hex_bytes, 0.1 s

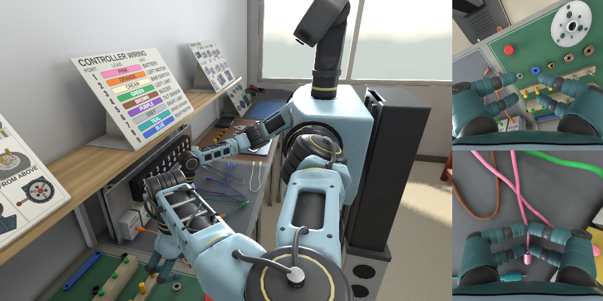R -207 658 794, -22 96 -19, -95 -25 -19, 0, tips 19 -7 109, 19 7 109, -19 9 109, -19 -8 109. L -121 489 389, 0 100 0, -64 0 -77, 26, tips 19 21 109, 19 -21 109, -19 -21 109, -19 21 109. Base. Camera 660, -2 44 90, 100 4 0

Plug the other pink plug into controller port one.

80780C7D2800800800FFF800800800800800800800800800800800800800800800800800800C33800800800800800800800800800800800800800800800
